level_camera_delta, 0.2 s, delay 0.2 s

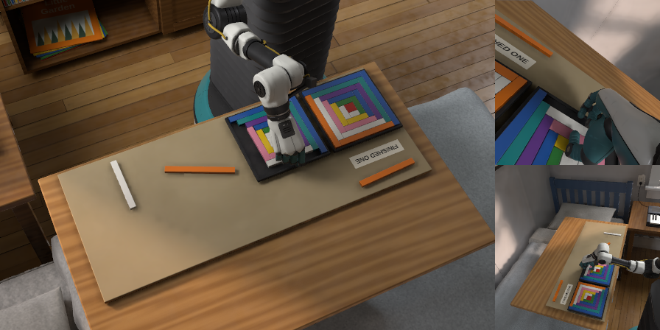R 182 1536 941, 5 100 2, 40 0 -92, 13, tips 18 27 107, 17 67 108, 6 43 71, -10 41 62, -21 39 57. Base. Camera 1563, 4 86 51, 100 -4 0

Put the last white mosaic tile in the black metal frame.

R499498500500500500499t500500500i500500499m500500503r500499503l500500502 B500500500
